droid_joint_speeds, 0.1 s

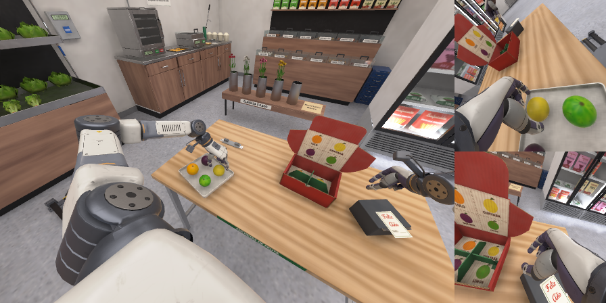R joints 72 32 -72 78 56 -55 58, 714 -105 168, 4 36 -93, 100 -5 2, 14, tips 15 27 124, 15 67 125, 7 44 74, -10 40 66, -21 39 59. L joints 48 82 -69 91 122 -52 -73, 455 433 64, 0 0 -100, -45 89 0, 48, tips 15 -3 125, 15 -89 126, 7 -43 74, -10 -41 65, -21 -39 59. Torso joints 671. Base. Head 43 42. Camera 111 57 629, 54 50 -67, 68 -73 0

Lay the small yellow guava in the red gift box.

[0.00, 0.00, 0.00, 0.00, 0.00, 0.00, 0.00, 0.86, 0.000, 0.000, 0.000, 0.000, 0.000, 0.000, 0.000, 0.000, 0.000, 0.000, 0.000, 0.000, 0.000, 0.000, 0.000, -0.07, -0.07, -0.02, -0.08, 0.01, 0.06, -0.08, 0.48, 0.000, -0.011, 0.000, 0.000, -0.014, 0.000, 0.000, 0.000, 0.000, 0.000, -0.010, 0.007, 0.000, 0.000, 0.000, 0.000, 0.000, 0.000, 0.00, 0.00, 0.00]
